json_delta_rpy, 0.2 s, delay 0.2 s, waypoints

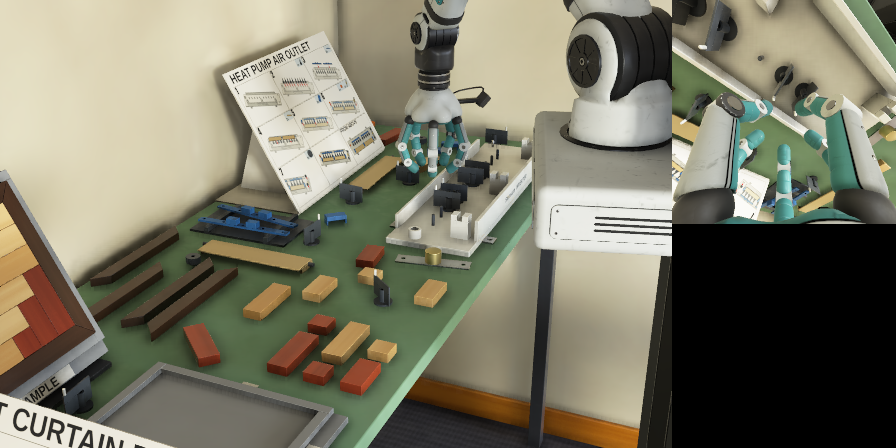R 344 -434 95, 0 1 -100, 51 86 1, 54, tips 0 -35 147, 33 -11 146, 20 28 146, -21 28 146, -33 -10 147. Base. Camera 191 1220 688, 19 -90 -40, -98 -19 -3

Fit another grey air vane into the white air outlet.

{"arm": {"position": {"x": 58.9, "y": 112.7, "z": -0.1}, "rotation": {"roll": 0.1, "pitch": 0.2, "yaw": -11.2}, "thumb": {"thumb_x": 0.0, "thumb_y": -0.1, "thumb_z": 0.0}, "index": {"index_x": 0.1, "index_y": 0.0, "index_z": 0.0}, "middle": {"middle_x": 0.0, "middle_y": 0.1, "middle_z": -0.1}, "ring": {"ring_x": -0.1, "ring_y": 0.1, "ring_z": 0.0}, "little": {"little_x": -0.8, "little_y": -0.8, "little_z": -0.5}}, "base": {"forward": -0.2, "left": -0.3, "turn_left": 0.0}}
